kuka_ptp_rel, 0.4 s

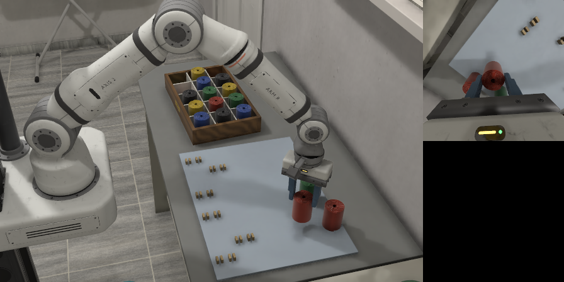R joints 18 44 91 0 45 -66, 626 -181 891, 0 0 -100, -75 66 0, 49. Torso joints 521. Base. Camera 178 -1071 1804, 19 78 -60, 97 -24 -1

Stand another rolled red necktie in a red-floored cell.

PTP_REL {A1 -8.53, A2 -5.45, A3 9.07, A4 0.00, A5 -3.63, A6 8.53}
GRIP(46.0)
